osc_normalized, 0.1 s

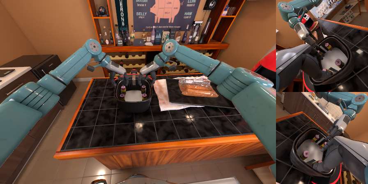R 542 -98 293, 0 0 -100, 16 99 0, 33, tips 15 14 124, 15 80 126, 6 44 74. L 554 52 293, 0 0 -100, -1 100 0, 33, tips 15 -14 124, 16 -80 125, 7 -43 74. Base. Head -6 43. Camera 116 -8 629, 73 -7 -68, -10 -100 0

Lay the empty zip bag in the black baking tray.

[-0.007, -0.010, 0.001, 0.000, -0.001, -0.105, 0.30, 0.000, 0.000, 0.000, 0.000, 0.000, 0.000, 0.000, 0.000, 0.000, -0.001, -0.005, 0.002, 0.001, 0.000, 0.104, 0.30, 0.000, 0.000, 0.000, 0.000, 0.000, 0.000, 0.000, 0.000, 0.000, 0.000, 0.000, 0.000, 0.000, 0.000]
